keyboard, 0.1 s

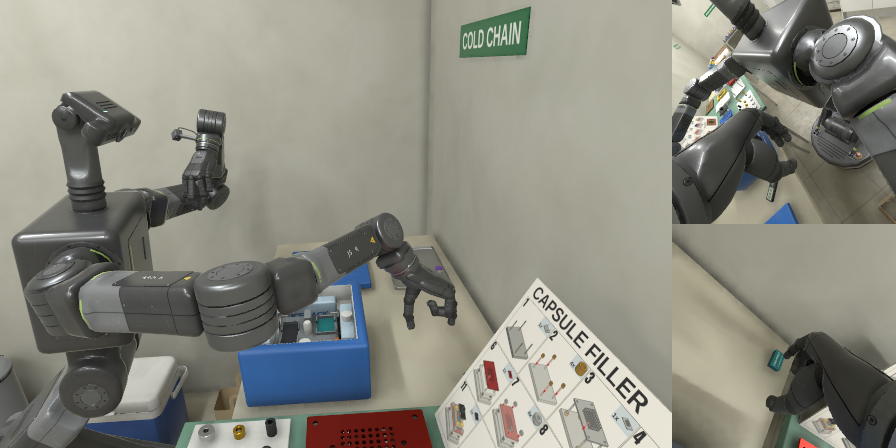R 161 491 695, 0 100 -7, 100 1 8, 44, tips 15 6 124, 15 87 126, 6 43 74, -10 40 66, -22 39 60. L -385 327 1049, 0 100 0, 20 0 98, 27, tips 15 -25 125, 23 -68 126, 6 -68 126, -10 -40 66, -22 -39 60. Base. Camera 628, -2 36 93, 100 6 0

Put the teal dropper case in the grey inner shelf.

R> d19 f10 s6 i1
